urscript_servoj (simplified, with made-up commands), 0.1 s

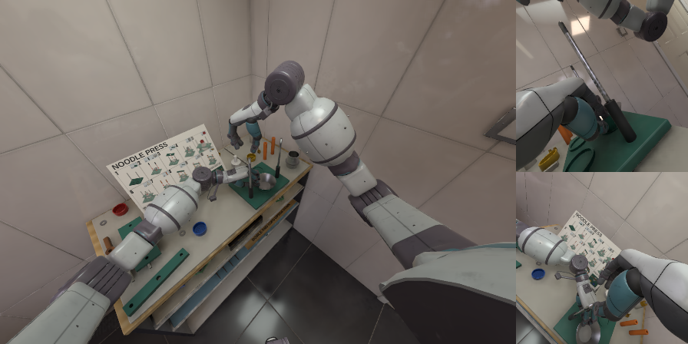R joints 53 31 -26 119 58 -98 6, 612 -107 1163, 0 0 -100, 71 71 0, 40, tips 22 28 153, 33 88 155, 9 88 154. L joints 48 20 -54 75 118 -47 -82, 663 -152 890, 3 -66 -75, -6 74 -66, 0, tips 21 -46 152, 34 -64 155, 10 -66 154. Torso joints 558. Base. Head -15 46. Camera 121 -21 1539, 67 -18 -72, -26 -97 0
right: servoj([0.9228, 0.5470, -0.4507, 2.0706, 1.0091, -1.7036, 0.1065])
right: rq_move(169)
right: set_thumb([0.022, 0.028, 0.153])
right: set_index([0.033, 0.088, 0.155])
right: set_middle([0.009, 0.088, 0.154])
left: servoj([0.8403, 0.3463, -0.9393, 1.3015, 2.0648, -0.8159, -1.4261])
left: rq_move(255)
left: set_thumb([0.021, -0.046, 0.152])
left: set_index([0.034, -0.064, 0.155])
left: set_middle([0.010, -0.066, 0.154])
set_torso([0.558])
set_base([0.000, 0.000, 0.0000])
set_head([-0.2607, 0.7983])

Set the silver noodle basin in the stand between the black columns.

right: rq_move(158)
right: set_thumb([0.022, 0.024, 0.153])
right: set_index([0.033, 0.092, 0.155])
right: set_middle([0.009, 0.092, 0.154])
left: servoj([0.8392, 0.3454, -0.9386, 1.2999, 2.0649, -0.8162, -1.4283])
left: set_thumb([0.022, -0.057, 0.149])
left: set_index([0.033, -0.058, 0.153])
left: set_middle([0.009, -0.061, 0.152])
